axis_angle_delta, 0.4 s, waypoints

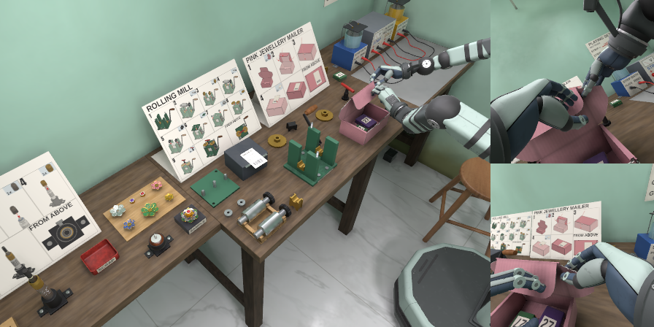R 703 -98 154, 18 84 -52, 98 -14 12, 1, tips 12 30 105, 16 43 104, 1 44 106, -11 44 103. L 647 -62 140, 65 -48 -59, -67 0 -74, 32, tips 13 -17 105, 17 -62 105, 4 -61 105, -11 -59 102. Base. Camera 200 1129 996, 49 -48 -72, -72 -70 -2

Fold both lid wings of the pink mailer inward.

right position: 0.2 0.0 0.0; rotation: 0.04 1.00 0.00 1.5; gripper: 2.1; thumb: 0.0 -0.9 -0.1; index: 0.1 1.3 0.0; middle: 0.0 1.2 -0.1; ring: 0.0 0.9 0.0
left position: 0.2 0.0 0.5; rotation: -0.20 0.98 0.03 1.0; gripper: 3.2; thumb: 0.0 0.0 0.0; index: 0.0 0.0 0.0; middle: 0.0 -0.1 0.0; ring: 0.0 0.0 0.1
base: 0.0 0.0 0.0
